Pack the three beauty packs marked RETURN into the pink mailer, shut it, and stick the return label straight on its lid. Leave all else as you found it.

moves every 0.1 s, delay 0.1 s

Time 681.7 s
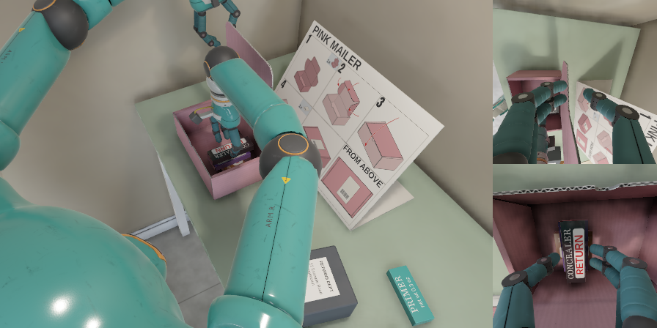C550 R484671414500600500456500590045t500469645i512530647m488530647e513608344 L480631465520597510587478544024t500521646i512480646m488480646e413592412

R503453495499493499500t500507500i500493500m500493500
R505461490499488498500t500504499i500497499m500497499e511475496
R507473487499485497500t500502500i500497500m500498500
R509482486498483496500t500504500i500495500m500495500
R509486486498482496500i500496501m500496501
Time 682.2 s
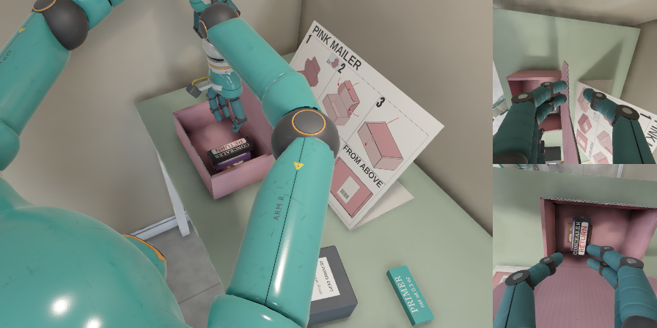C550 R487650409504600499439503579035t500474645i512525646m488526646e518597342 L480631465520597510587478544024t500521646i512480646m488480646e413592412

R509487486497482496500i500495500m500496500
R509487486497482496500t500502500
R508487486497482496500t500507498i500494498m500494498
R509487486498482496500t500502500i500498500m500498500
R508487486498482497500t500505499i500495499m500495499
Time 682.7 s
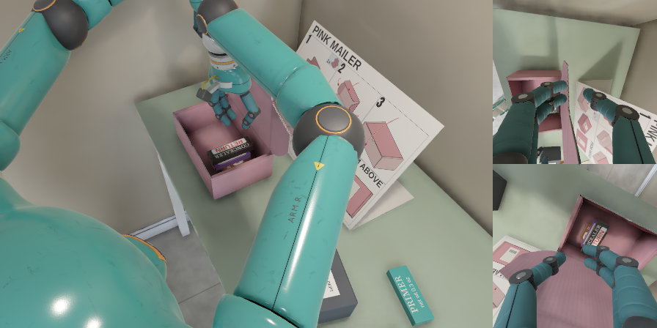C550 R491643402512599498416512553021t500481644i512518646m488519646e525592339 L480631465520597510587478544024t500521646i512480646m488480646e413592412

R508488485497483497500t500497501i500502501m500501501
R508488485498482497500e512485491
R508489485498482498500t500497501e513479488
R508489486498482499500e512485490
R509491488498482499500e512492491
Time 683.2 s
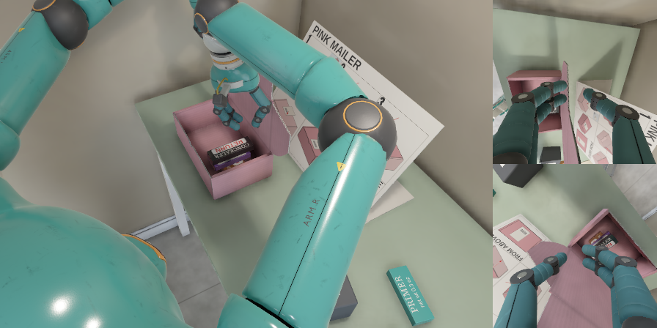C550 R496636394518598500404517522023t500479645i512519647m488519647e532585334 L480631465520597510587478544024t500521646i512480646m488480646e413592412

R510492492499482499500
R513493497499482499500
R515496501499482499500
R517497505500482499500
R519498507500482498500
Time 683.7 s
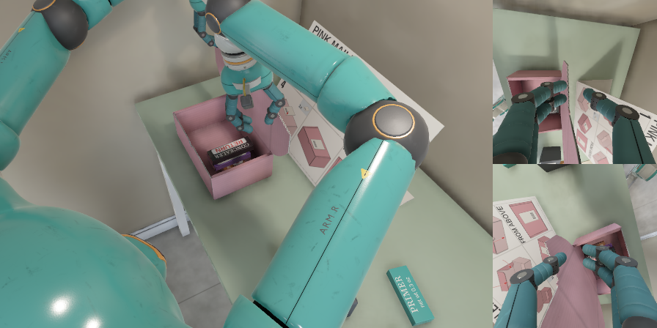C550 R503633391519598505403520487024t500479645i512520647m488519647e538584329 L480631465520597510587478544024t500521646i512480646m488480646e413592412

R520498508499482498500
R519498508499483498500
R515498507500487499500
R510499505500491499500
R505499502500495499500
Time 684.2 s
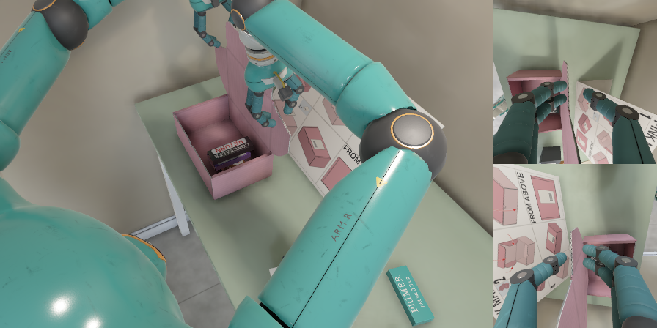C550 R512632395520598510411522459024t500479645i512520647m488519647e541585327 L480631465520597510587478544024t500521646i512480646m488480646e413592412

hold
R500500500
hold
R500502500 L500501500
R501509500 L497509501
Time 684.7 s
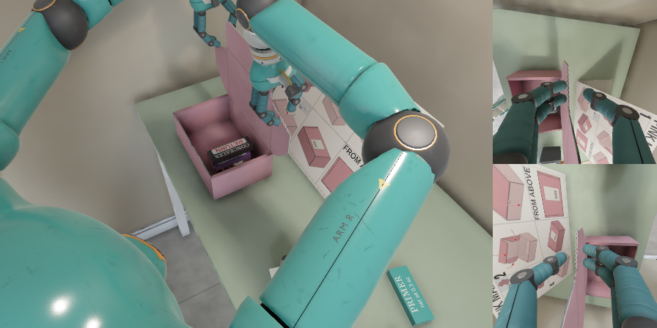C550 R513632396520597510413523457024t500479645i512520647m488519647e541585327 L480631465520597510587478544024t500521646i512480646m488480646e413592412

R502517500 L494516502
R502520501e503508500 L495519502
R501517500e502505500 L498517501
R500510500 L500510500
hold
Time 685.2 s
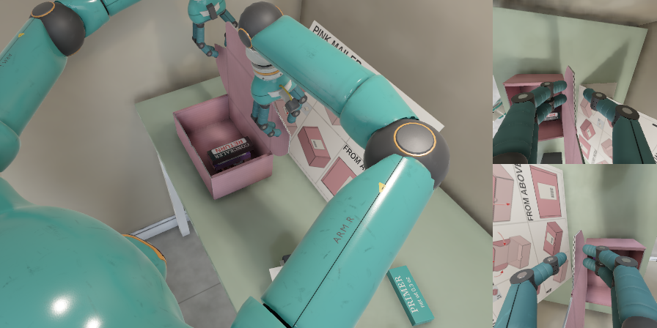C550 R514640396520597510413523457024t500479645i512520647m488519647e543588327 L479639465520597510587478544024t500521646i512480646m488480646e410596414

hold
Rt500504500i500496500m500496500 Lt500495500i500504500m500504500
Rt500505500i500495500m500495500 Lt500494500
Ri500495500m500495500 Li500505500m500505500
Rt500505500i500495500m500495500 Lt500494500i500505500m500505500
Rt500505500i500495500m500495500 Lt500494500i500505500m500505500
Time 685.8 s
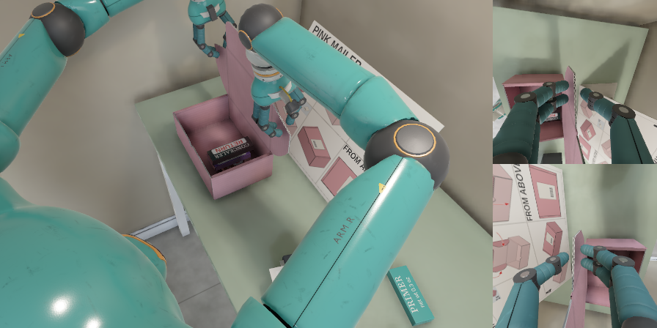C550 R514640396520597510413523457015t500483645i512515647m488515647e543588327 L479639465520597510587478544014t500516646i512484646m488484646e410596414

Ri500495500m500495500 Lt500494500i500505500m500505500
Rt500505500i500494500m500495500 Lt500494500i500505500m500505500
Rt500505500i500494500m500495500 Lt500494500i500505500m500505500
Ri500494500m500495500 Li500505500m500505500
Rt500501499i500499499m500499499 Lt500494497i500505498m500505498
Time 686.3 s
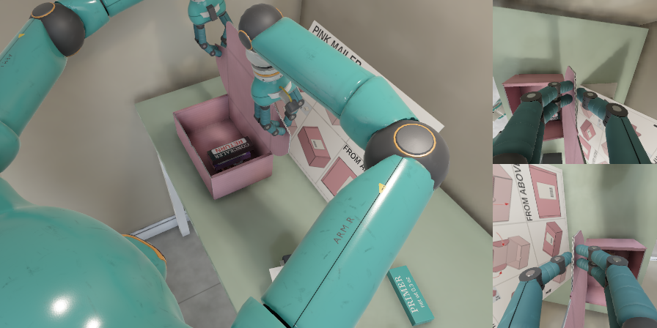C550 R514640396520597510413523457002t500490646i512508647m488509647e542588327 L479639465520597510587478544001t500508646i512490647m488490647e410596414

Rt500513494i500490495m500491496 Lt500482489i500514493m500514493
R500500500t500524485i500481489m500482490 Lt500471480i500522487m500522487
Rt500531479i500475485m500475486 Lt500469478i500524486m500524486
Lt500469478i500524486m500524486
Lt500470479i500524487m500524487
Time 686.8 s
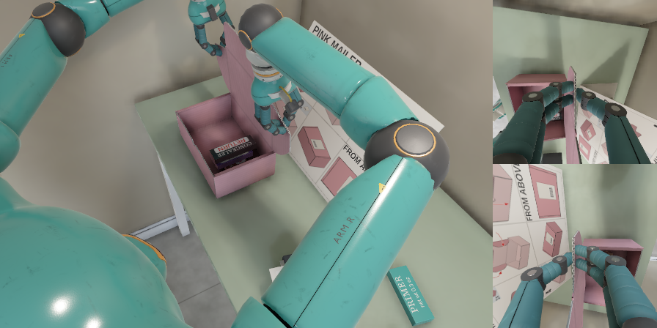C550 R514640396520597510413522457000t500492644i512506646m488507646e543588327 L479639465520598510587478544000t500506645i512492646m488492646e410596414

Rt500529481
hold
L500500500500499499500
R498500499501504501500 L498500499499495500500
R497500499501509502500 L497500498497491500500
R496500498501513503500 L496500498496487500500
R494500498502516503500 L496500497496484501500
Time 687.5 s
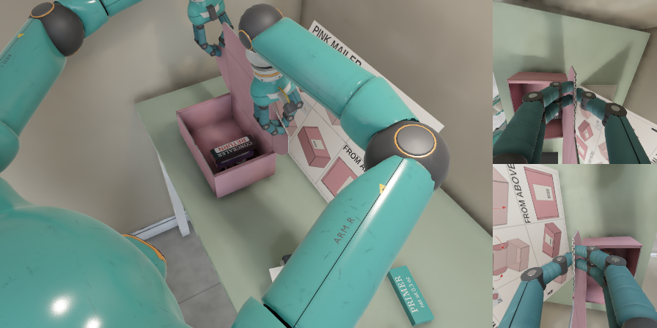C550 R513640395518598509409521465000t500493644i512506646m488507646e542589327 L478639465519598509582479553000t500506645i512492646m488492646e410596414

R494500499502518503500 L496500496496483501500
R494499499502518504500 L496500495496483501500
R494499500502518504500 L496500495496482501500
R493499500502518504500 L497500494496482501500
R493499501501517504500 L497500494496482501500m500526485
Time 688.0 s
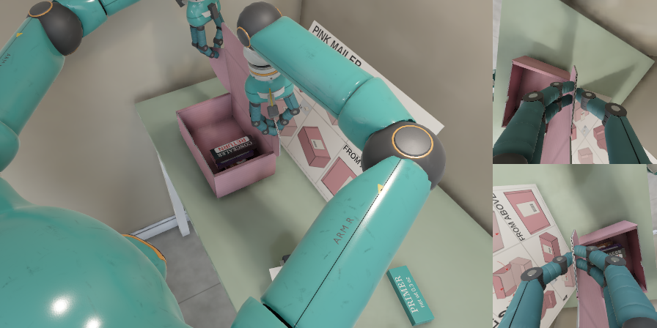C550 R510640394514599507401514498000t500493644i512505645m488507646e542590328 L475639463514599508561485578000t500506645i512493646m488491646e409596414

R493499502501518503500 L498499494496482501500
R493500502501518503500i500477487m500475485e496497502 L498499493496483501500
R493499503501518503500 L499500493496483501500
R493499503501518503500 L499500493496482501500
R493500503501518504500 L500500492497482502500
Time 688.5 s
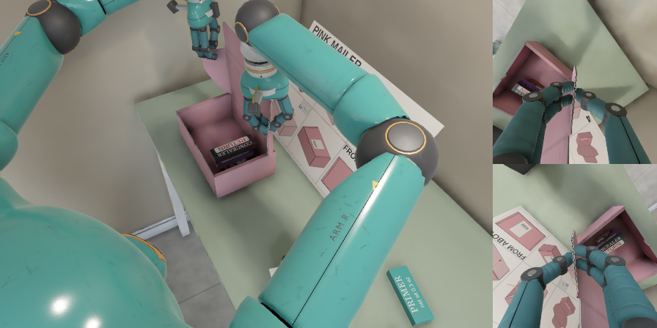C550 R506640395510599504405508531000t500493644i512506645m488507646e540590329 L473639460510599505532492594000t500506645i512493646m488492646e409595414

R493499504501518504500 L500500493497482502500
R494499504501518503500 L500500493497482502500
R493500505501518502500 L500500492497482501500
R493500505501517502500 L500500492498483501500
R492500504501517501500 L499501491499483500500
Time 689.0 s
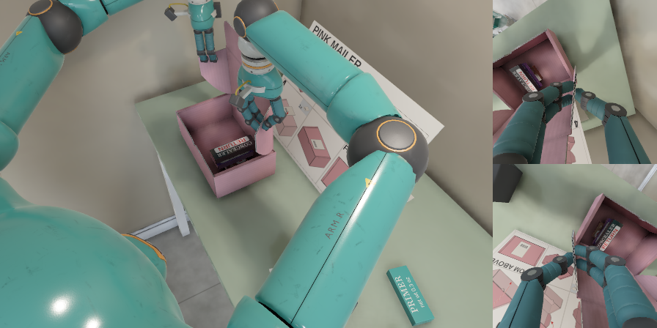C550 R503640397506600503421503561000t500493644i512506646m488506646e538590331 L473639456506600503498497600000t500506644i512493646m488492646e409595414

R491501503502518500500 L498501491499482499500
R489502502503518498500 L495502490499482497500
R488503502504517496500e492493504 L494503489500483494500
R487504501505516494500e491492504 L493504489502484492500
R486505500506515493500e491495504 L492505490502485491500
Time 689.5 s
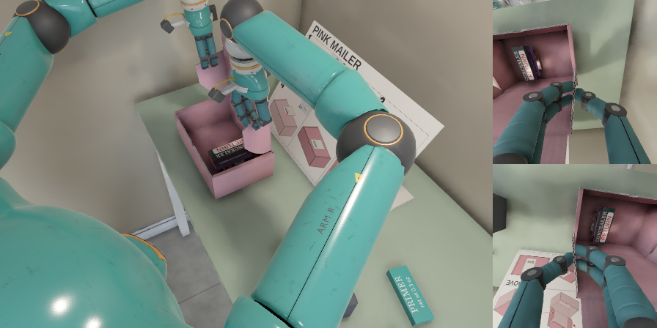C550 R498641398510599505446501584000t500493644i512506646m488507646e534589333 L471641451511599505465499594000t500506644i512492646m488492646e397596415

R485506499508513492500e490499506 L491506490502486489500
R485509498508512490500e487498507 L490508490503488488500e460502497
R484511496508509488500 L488511490504491486500e457502494
R484512495509506486500 L486512490505494484500
R484515494509503485500 L485515491506497484500
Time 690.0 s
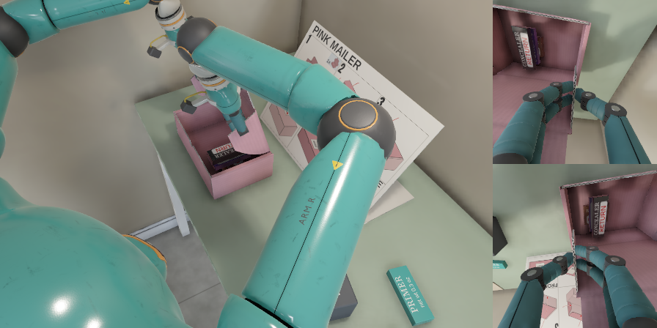C550 R490646397531594515465496594000t500493644i512506646m488507646e526587337 L466645446531594516446504584000t500505644i512492646m488492646e374598413

R485517493508500484500 L485517493508500484500
R487519493508499483500 L486518494508500484500
R488520494508500483500 L487519494508500484500
R489521495508500484500e465502511 L488520495508500484500t500471480
R490522495508500484500e461498509 L489521496508500484500
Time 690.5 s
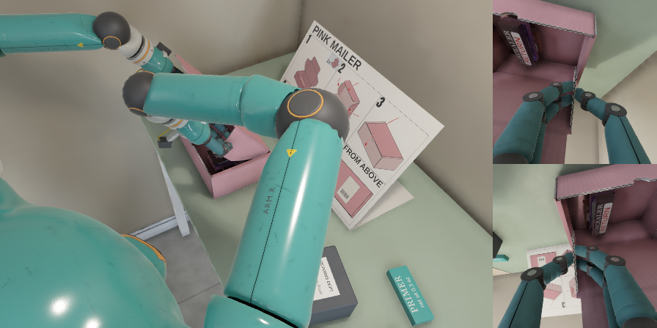C550 R483655393557577529464492593000t500493644i512506646m488507646e511588343 L458654442557577529447508584000t500505644i512492646m488492646e353599404

R492522496508500484500e458500508 L491521497508500484500
R494521497507500485500e460504506 L493520497508500485500
R496517498505500489500e467506504 L496516497506500489500
R498511499504500493500e477504502 L497511498504500492500
R499506499502500496500e488504501 L499506499
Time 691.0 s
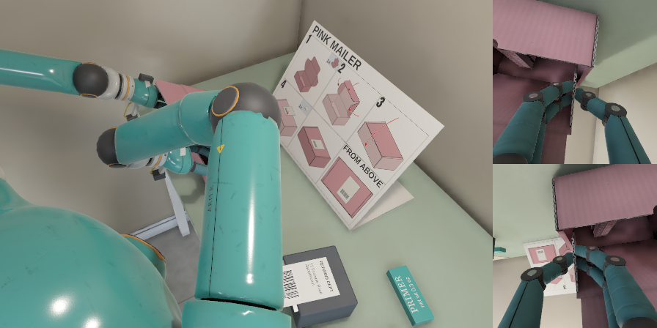C550 R480664392575555537461490592000t500493644i512506646m488507646e492589346 L455664440575555537450510586000t500505644i512492646m488492646e345605399

R500501500500500499500e496500500 L500501500
R502495500497499503500e503488498 L501495502500501504500e502494501
R503491500493498506500e513483496 L502491504499502509500e506488505
R506485501490497509500e523481495 L504485505499503513500
R508483501488496511500 L506482506498504516500
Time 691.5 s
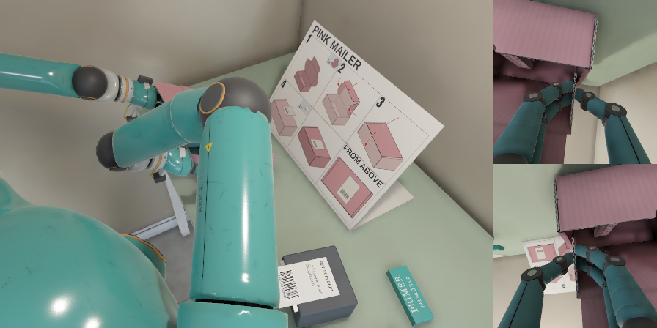C550 R480662392572560536459494591000t500493644i512506646m488507646e497583345 L455662441572560536451506587000t500505644i512492646m488492646e347601400

R509482501489496512500 L507481506497504517500
R508482502490497512500 L508482505496504515500t500472481i500524486
R507486503492498510500 L507486503496503512500
R505490502495499508500t500522488i500482491m500480490 L505490502496501509500t500478487i500519490m500520489
R503495501t500508496i500493497m500493497 L503494501t500492496i500507497m500507497
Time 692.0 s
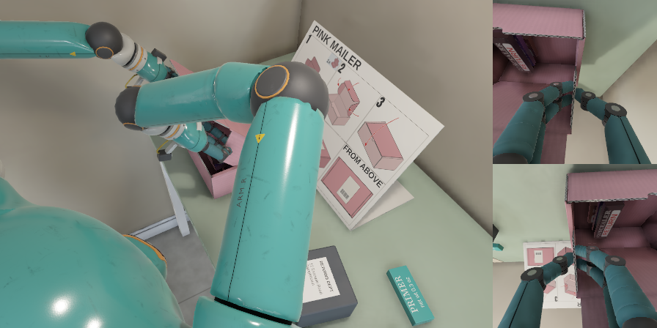C550 R484654392555579528454501589000t500493644i512506646m488507646e512577340 L458653444555579528456499590000t500506644i512492646m488492646e356599406

Rt500499500i500501500m500501500 L501498500t500501500i500499500m500499500
R500500500500500500500t500498500i500502500m500502500 Lt500502500i500498500m500498500
Rt500497500i500503500m500503500 Lt500503500i500497500m500497500
Rt500497500i500504500m500504500 Lt500503500i500496500m500496500
Rt500494500i500506500m500505500 Lt500507500i500495500m500495500
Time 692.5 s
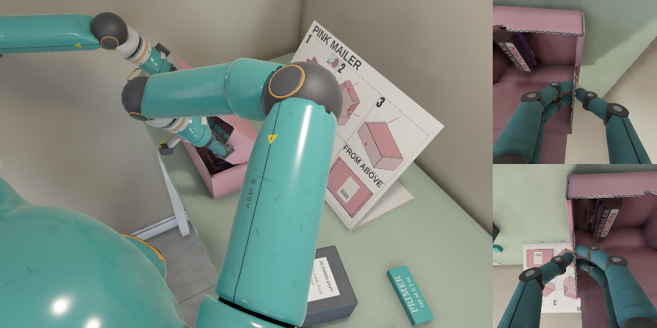C550 R485653393553580527454500589003t500489644i512509646m488510646e512577340 L459652444553580527456499590003t500509645i512490646m488489646e357599406

Rt500496501 Lm500497500
Rt500497501m500503500
hold
hold
hold
R493489496 L493490497500501500500
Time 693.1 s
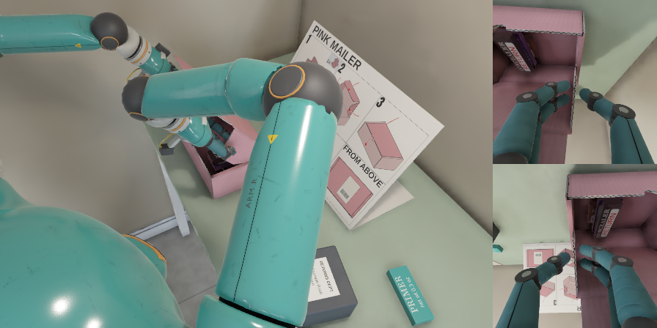C550 R485653393553580527454500589013t500484645i512515646m488514646e512577340 L459652444553580527456499590013t500516645i512485646m488485646e357599406

R488479489500500502500t500495500i500505500m500505500 L485480497500502501500t500497500i500504500m500504500
R495479478500499508500 L479479511502506503500t500496500
R508486469500498514500t500495500i500505500m500505500e543484477 L477485527503510505500i500504500m500504500
R517493466501497518500e554490470 L480492535504513506500t500496500i500505500m500505500
R519497467501497519500 L485496535505514507500t500496500
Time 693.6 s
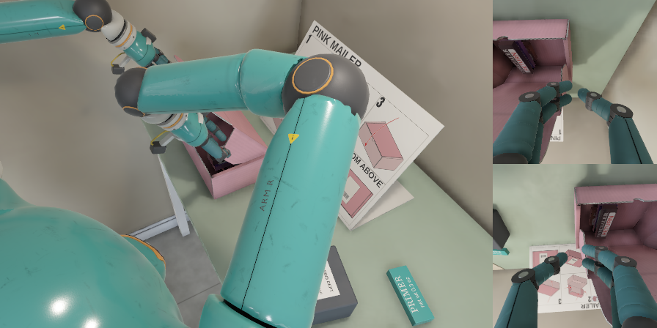C550 R484645382540587529452493588023t500479645i512519646m488519646e527570330 L449644451552582524466494594006t500512645i512489646m488489646e353595403

R514499475502498518500 L493500526507514508500i500505500m500505500
R509499484503500518500 L501500517509513508500t500496500i500505500m500505500
R503500492505501518500 L505501511511511507500t500496500
R500500498507502517500 L506501510512510507500t500497499i500503499m500503499
R499500500508503516500 L506499509513509508500t500487494i500511495m500511495
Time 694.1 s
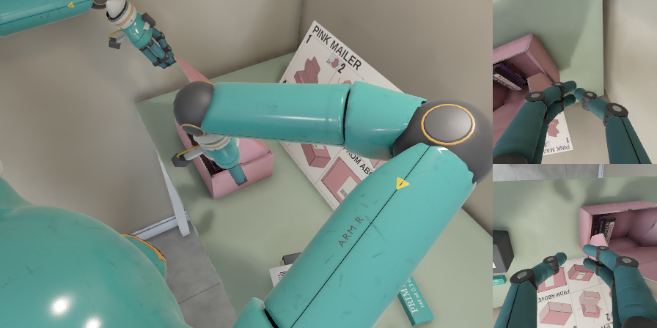C550 R488644372508593537457470585024t500479645i512520646m488520646e549575314 L448644462546585525492476597000t500507645i512495647m488495647e359598407

R499501500509503516500 L505499509513509508500t500477486i500519490m500519490
R499501500509502516500 L505499509513508508500t500474483i500521488m500521488e507497503
R499501500508501515500e519512478 L505499510513508508500t500481489i500515492m500515492
R499500500506500512500 L506500509512508509500t500489493i500509495m500509495
R499500500503499509500 L506501509512508510500t500496497i500504498m500504498
